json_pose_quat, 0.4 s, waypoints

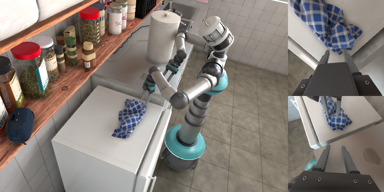R 303 102 982, 29 55 -79, 88 -47 0, 39. L 365 283 939, 11 12 -99, 77 -63 1, 44. Camera 116 1299 1926, 18 -72 -67, -93 -35 12
{"right": {"position": [0.303, 0.102, 0.982], "rotation": [0.169, -0.810, -0.488, -0.278], "gripper": 0.039}, "left": {"position": [0.365, 0.283, 0.939], "rotation": [0.031, -0.900, -0.427, -0.076], "gripper": 0.044}}

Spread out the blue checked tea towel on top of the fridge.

{"right": {"position": [0.313, 0.130, 0.970], "rotation": [0.163, -0.801, -0.516, -0.258]}, "left": {"position": [0.376, 0.361, 0.979], "rotation": [0.047, -0.896, -0.429, -0.100]}}
